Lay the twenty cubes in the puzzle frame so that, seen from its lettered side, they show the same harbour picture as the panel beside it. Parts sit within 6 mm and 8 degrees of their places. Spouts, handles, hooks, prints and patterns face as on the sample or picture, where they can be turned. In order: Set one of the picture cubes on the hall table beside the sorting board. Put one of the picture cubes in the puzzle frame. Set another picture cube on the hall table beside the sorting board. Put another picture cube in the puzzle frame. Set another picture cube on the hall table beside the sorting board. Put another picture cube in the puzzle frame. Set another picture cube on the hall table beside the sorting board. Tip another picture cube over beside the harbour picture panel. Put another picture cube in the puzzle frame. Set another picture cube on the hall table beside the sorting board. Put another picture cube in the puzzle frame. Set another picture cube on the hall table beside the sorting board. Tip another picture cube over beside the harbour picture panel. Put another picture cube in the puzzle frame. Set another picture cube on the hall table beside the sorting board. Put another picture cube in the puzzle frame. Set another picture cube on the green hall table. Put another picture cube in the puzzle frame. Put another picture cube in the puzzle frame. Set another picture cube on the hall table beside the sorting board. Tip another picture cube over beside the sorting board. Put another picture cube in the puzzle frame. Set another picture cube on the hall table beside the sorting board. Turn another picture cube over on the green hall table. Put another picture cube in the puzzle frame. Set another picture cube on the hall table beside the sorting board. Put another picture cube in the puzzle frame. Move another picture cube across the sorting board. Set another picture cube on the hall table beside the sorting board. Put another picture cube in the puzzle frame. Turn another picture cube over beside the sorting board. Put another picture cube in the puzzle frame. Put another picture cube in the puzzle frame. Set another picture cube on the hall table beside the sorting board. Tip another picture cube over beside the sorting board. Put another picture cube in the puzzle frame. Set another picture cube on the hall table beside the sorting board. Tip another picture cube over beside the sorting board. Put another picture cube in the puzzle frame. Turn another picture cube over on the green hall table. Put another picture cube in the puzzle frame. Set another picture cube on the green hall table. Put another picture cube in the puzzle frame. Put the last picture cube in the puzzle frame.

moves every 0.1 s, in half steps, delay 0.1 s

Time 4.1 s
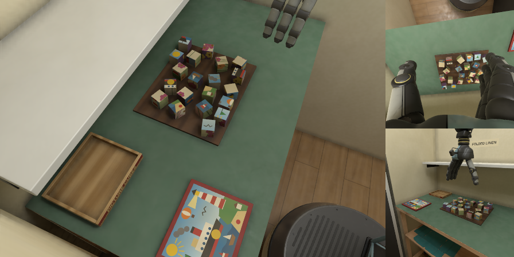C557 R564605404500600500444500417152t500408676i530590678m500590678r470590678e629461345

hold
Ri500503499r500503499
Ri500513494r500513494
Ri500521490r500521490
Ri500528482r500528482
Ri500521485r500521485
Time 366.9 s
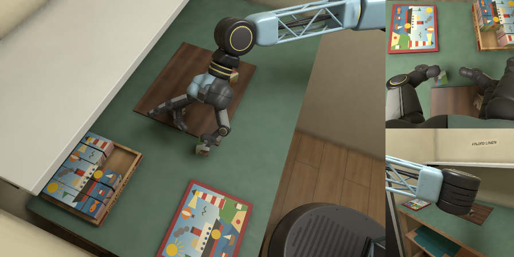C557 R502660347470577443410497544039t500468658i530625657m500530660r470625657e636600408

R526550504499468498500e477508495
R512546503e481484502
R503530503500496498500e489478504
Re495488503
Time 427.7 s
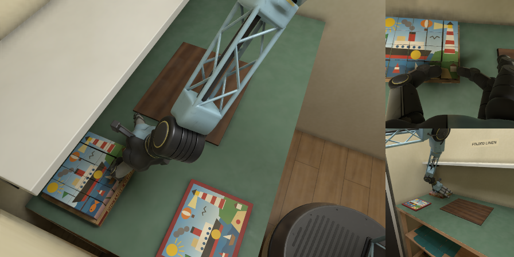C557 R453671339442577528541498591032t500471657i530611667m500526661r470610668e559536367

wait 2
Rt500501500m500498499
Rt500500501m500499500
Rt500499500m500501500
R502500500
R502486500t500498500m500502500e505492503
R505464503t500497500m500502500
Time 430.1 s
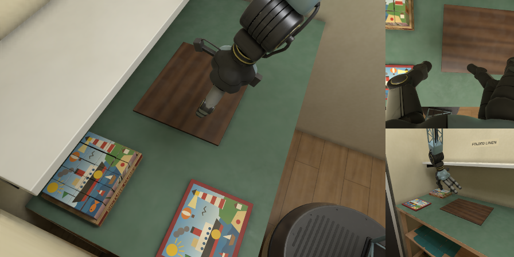C557 R512639366469594516541498591085t500444676i530625657m500553678r470624657e606485370

hold
hold
hold
hold
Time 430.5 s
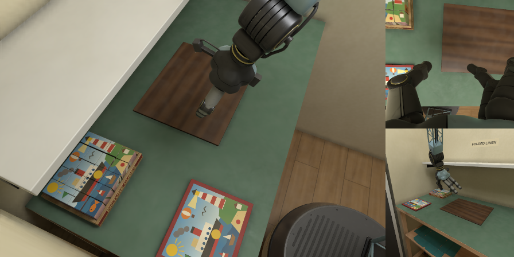C557 R511639366470594516541498591085t500445676i530625657m500553678r470624657e605485370

hold
hold
hold
hold
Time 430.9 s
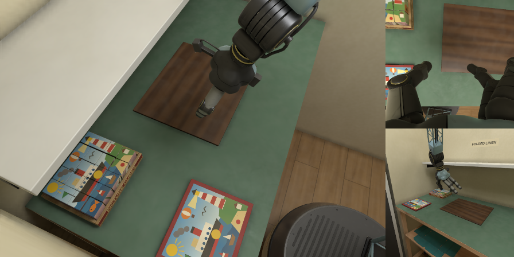C557 R511639366470594516541498591085t500445676i530625657m500553678r470624657e605485370

done
